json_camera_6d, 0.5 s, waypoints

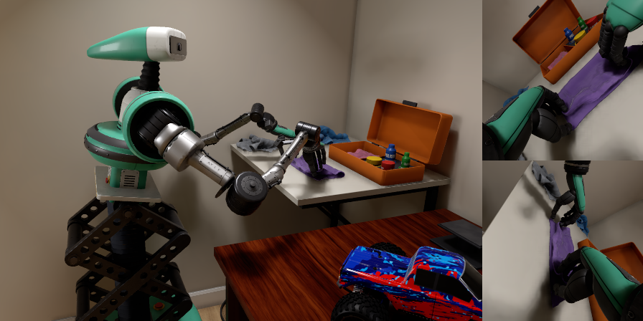R 259 36 1437, 28 87 39, 8 -43 90, 24, tips 15 27 125, 21 66 125, 4 67 125, -13 67 122, -27 69 109. L 194 -20 1609, 15 92 36, -97 20 -11, 24, tips 15 -27 125, 21 -67 125, 4 -67 125, -12 -67 121, -28 -68 109. Base. Camera 498, 1 -95 -31
{"right": {"position": [0.259, 0.036, 1.437], "rotation": [-0.955, 0.224, 0.194, 0.082, -0.430, 0.899], "gripper": 0.024, "thumb": [0.015, 0.027, 0.125], "index": [0.021, 0.066, 0.125], "middle": [0.004, 0.067, 0.125], "ring": [-0.013, 0.067, 0.122], "little": [-0.027, 0.069, 0.109]}, "left": {"position": [0.194, -0.020, 1.609], "rotation": [0.175, 0.334, -0.926, -0.973, 0.202, -0.111], "gripper": 0.024, "thumb": [0.015, -0.027, 0.125], "index": [0.021, -0.067, 0.125], "middle": [0.004, -0.067, 0.125], "ring": [-0.012, -0.067, 0.121], "little": [-0.028, -0.068, 0.109]}, "base": [0.000, 0.000, 0.000]}

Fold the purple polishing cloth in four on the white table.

{"right": {"position": [0.267, -0.012, 1.381], "rotation": [-0.980, 0.116, 0.161, 0.089, -0.469, 0.879], "gripper": 0.024, "thumb": [0.015, 0.027, 0.124], "index": [0.021, 0.067, 0.125], "middle": [0.004, 0.067, 0.125], "ring": [-0.013, 0.066, 0.122], "little": [-0.028, 0.069, 0.109]}, "left": {"position": [0.203, -0.067, 1.601], "rotation": [0.278, 0.346, -0.896, -0.959, 0.148, -0.241], "gripper": 0.024, "thumb": [0.015, -0.027, 0.125], "index": [0.021, -0.067, 0.126], "middle": [0.004, -0.068, 0.125], "ring": [-0.012, -0.067, 0.121], "little": [-0.028, -0.069, 0.109]}, "base": [0.000, 0.000, 0.000]}
